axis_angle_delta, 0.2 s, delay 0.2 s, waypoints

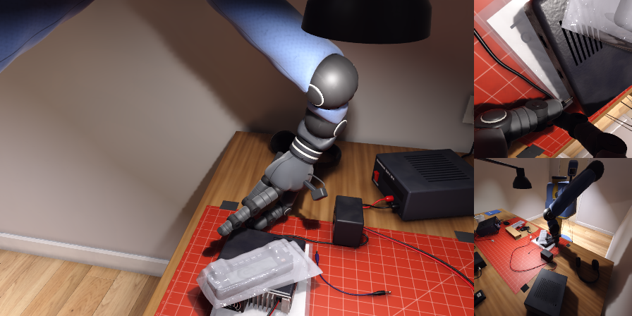R 386 -727 31, -18 42 -89, -73 54 41, 43, tips 0 0 170, 15 122 159, -15 8 174. Camera -261 -826 571, 84 19 -50, 22 -98 0

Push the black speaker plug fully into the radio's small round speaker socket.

position: -0.3 0.1 0.0; rotation: -0.62 0.75 0.23 2.1; gripper: 2.8; thumb: 0.0 2.5 -2.2; index: 0.0 0.0 0.0; middle: 0.0 -1.9 -0.8
